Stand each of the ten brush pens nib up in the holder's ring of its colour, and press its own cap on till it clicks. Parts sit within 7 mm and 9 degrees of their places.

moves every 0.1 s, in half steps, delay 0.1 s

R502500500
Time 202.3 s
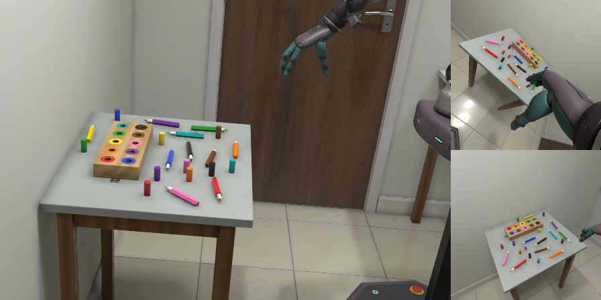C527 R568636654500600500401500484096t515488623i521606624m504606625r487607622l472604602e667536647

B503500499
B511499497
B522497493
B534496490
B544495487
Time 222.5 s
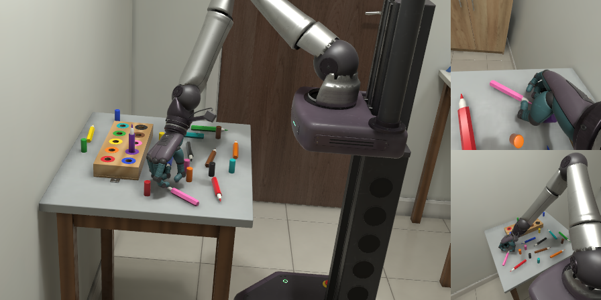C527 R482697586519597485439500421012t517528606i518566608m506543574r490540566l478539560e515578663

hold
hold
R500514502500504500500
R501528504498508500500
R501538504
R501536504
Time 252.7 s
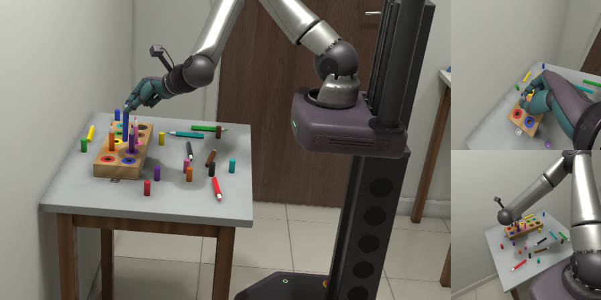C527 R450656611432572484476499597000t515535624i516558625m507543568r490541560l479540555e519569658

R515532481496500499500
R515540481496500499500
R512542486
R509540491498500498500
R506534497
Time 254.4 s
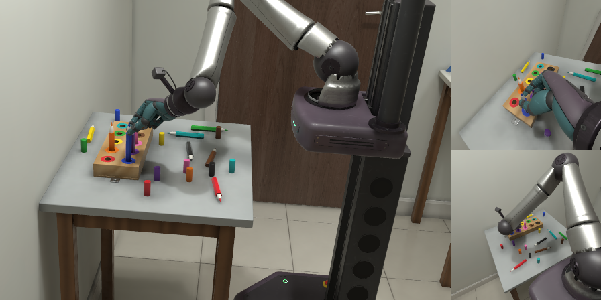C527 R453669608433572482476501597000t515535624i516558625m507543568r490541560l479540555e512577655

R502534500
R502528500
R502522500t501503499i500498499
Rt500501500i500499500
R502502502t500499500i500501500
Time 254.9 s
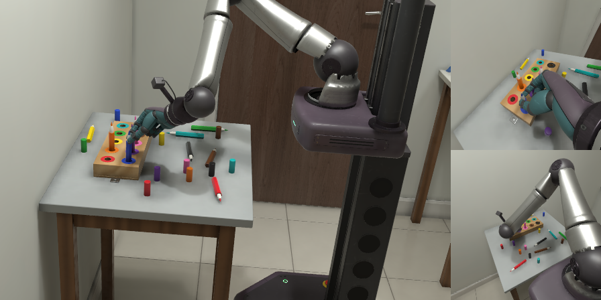C527 R453675608433572482476501597001t515535624i516558625m507543568r490541560l479540555e509582654

R502496502t500497500i500503500
R502490502t500495500i499505500
R503486504t500493500i499507500m500500502r500500502l500500502
R503478506t500496500i499505500l500499503
R503458506500500498500t500498500m500500502
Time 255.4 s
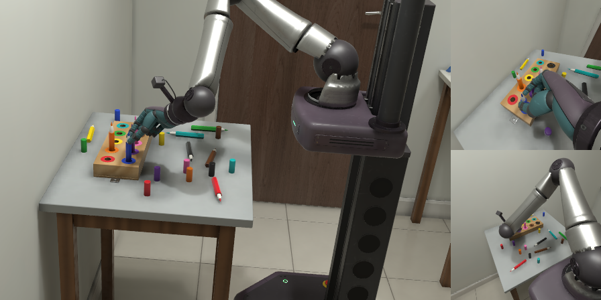C527 R453675608433573482476501597009t515529624i515564626m507543569r490541561l479540556e509582655

R504438510501500496500m500500502r500500502l501499503
R509432529503502481500m500500502r500500502l500500502e549442527
R517438556509506464500m500500502r500500502e560440537
R524456589511512442500m500500502r500500502l500500501e566446548
R532474614515514425500m499500502e560462547
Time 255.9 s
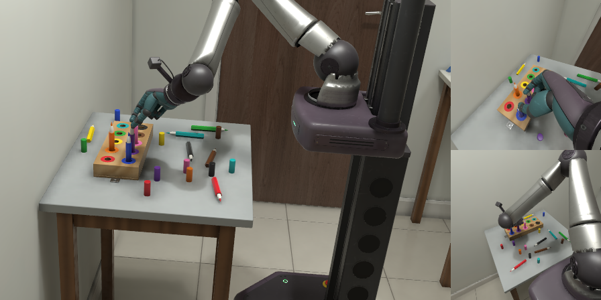C527 R454664614442580486478501598011t515528624i515566626m507543572r490541564l478539559e516572658

R536490630514516411500m499500502e544482548
R537504636514516405500e521508541
R538526640511516401500e495536535
R538550642509518401500e472562529
R541576643507518402500e453590524
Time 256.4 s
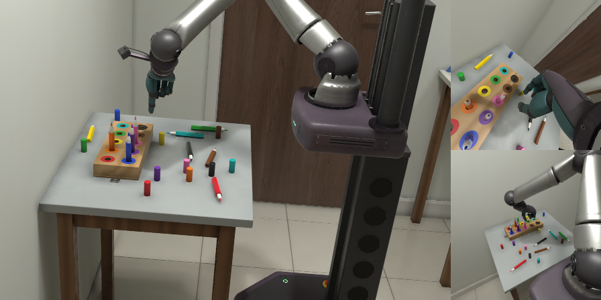C527 R463665640499600499491501600011t515528624i515566626m506543574r490541566l478539560e524569668

R541594643505516402500
R540606638501516405500e434614494
R538608628501514413500e428608467
R530596599500510433500e437596461
R521580570501506453500
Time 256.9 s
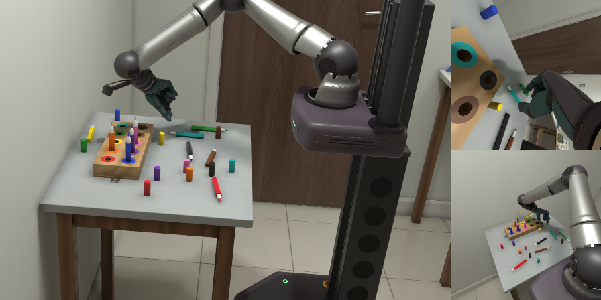C527 R473684668560580497504501600011t515528624i515566626m506543574r490541566l478539560e513589669

R512556539
R507534517
R503516506
R500506500500500500500
R500502500
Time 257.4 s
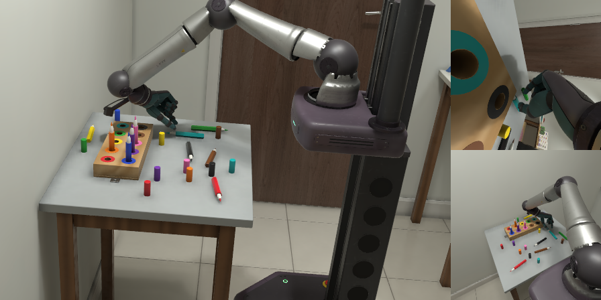C527 R475693675572570495506500600011t515528624i515566626m506543574r490541566l478539560e507601666

hold
hold
R502498500
hold
hold
R502498498
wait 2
R501514496
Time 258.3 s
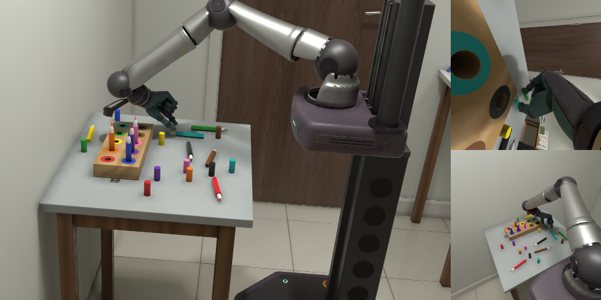C527 R475693675572569495506501600011t515528624i515566626m506543574r490541566l478539560e507601666

R501528496502498500500t500505500i500494500
R501538496
R502534498t500505500i501494500
R502524500t500504500i501494500
R502512500t500504500i501494500
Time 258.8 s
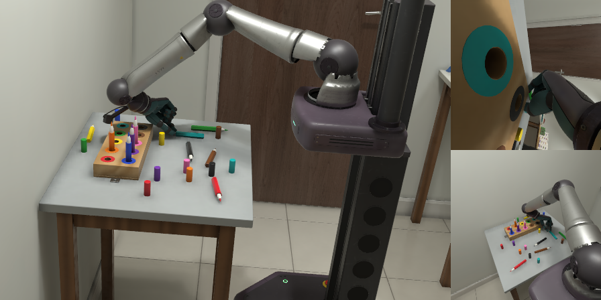C527 R475699674572569497505500600002t515534624i516559626m506543574r490541566l478539560e506606664

Rt500504500i500494500
Rt500502499i500496499
Rt501507498i501493497m500500499r500500499l501500498
Rt502510496i502489495m501500497r500500497
R502494498l501500497
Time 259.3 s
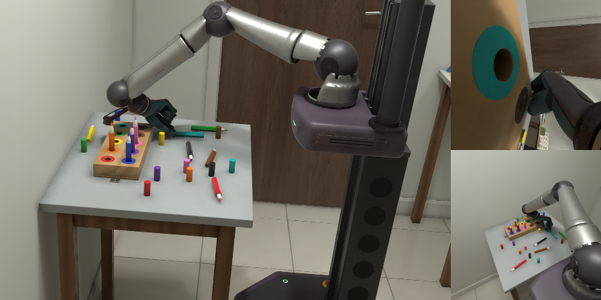C527 R475699674572569497505499600000t515535624i516557626m506543573r490541565l479539559e506606664

R500482498498500502500t501511497i502488496m500500497r500500497
R493452497500498512500i502489497m500500497r500500497l501501497
R483422497500496526500t501508498i501493498m500500497
R469394493501490548500t501505499i501495499m500500497r500500497l500500498
R453380487501486569500i501494498m500500497r500501498l500501498
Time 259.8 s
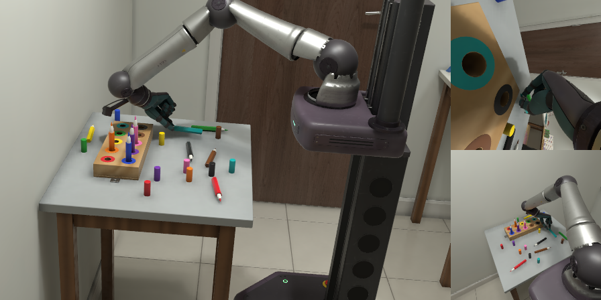C527 R472690674563577498503500600000t515535624i516557626m506544568r490541560l479540555e509595666

R441374485501484585500t501506498i501493497m500501498
R435372484499482595500t501508498i501492497m500501498r500501499l500501499
R433374484495482600500t501509497i501491497m500501498r500501498l500501499
R433376484491480601500t501510497m500500498
R433384484489480599500t501511497i502489497m500500498l500501498
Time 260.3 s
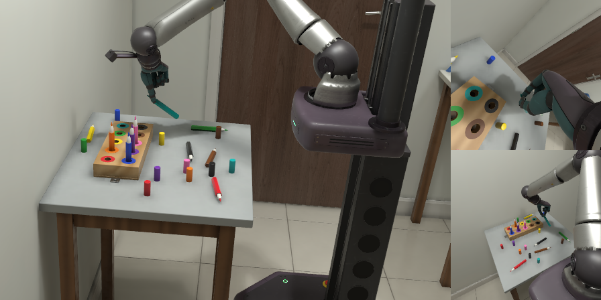C527 R456666671504600502491499600000t515535624i516556626m506545565r490542558l478541553e529566670

R433396484487480599500m500500498r499501498e597428509
R433424486485482597500i502489496e573458515
R435454488484482592500e547490527
R448482488483484575500
R462500490486488555500
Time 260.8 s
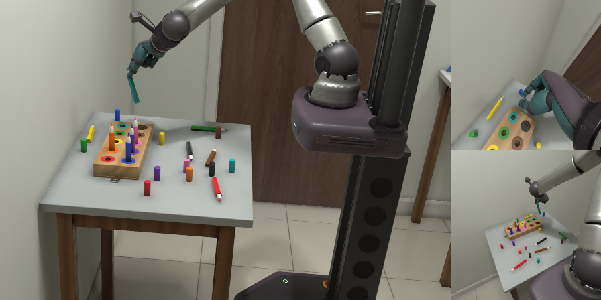C527 R440650668443582490479498598000t515535625i516556626m507545563r489543556l478542551e543558673

R479516493489492534500
R490524498
R498528498t501508498i501493498
R500522500t501505499i500496499m500500501r500500501l501499501
R502514500m500499503r500499502l501499502
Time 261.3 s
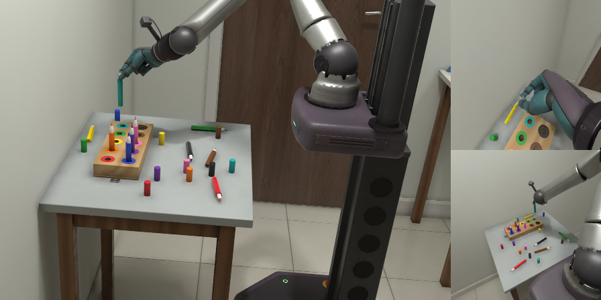C527 R437654667433572484476499597001t515535625i516557626m507545563r490543556l478542551e541563678

R502506500r500499503
Rt501505498i501494498m500499503l500499502
hold
hold
hold
